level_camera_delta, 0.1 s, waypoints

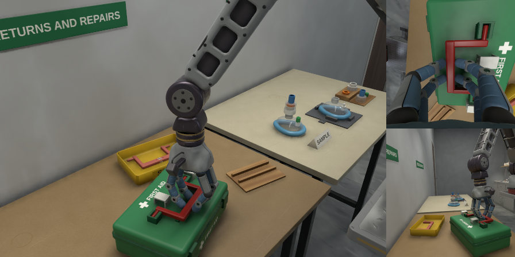R -3 520 593, 2 99 -10, -90 7 43, 16, tips 18 -16 146, 18 16 146, -18 16 146, -18 -16 146. Camera 627, 0 49 87, 100 0 0

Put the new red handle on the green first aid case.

R497478501500500500521t500488500i500512500m500513500r500488500
